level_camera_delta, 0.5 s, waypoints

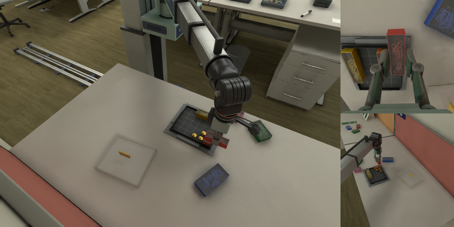R 155 564 341, 0 100 0, -48 0 -88, 26. Camera 648, -2 78 63, 100 2 0

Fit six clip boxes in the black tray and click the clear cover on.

R389512574501505500494
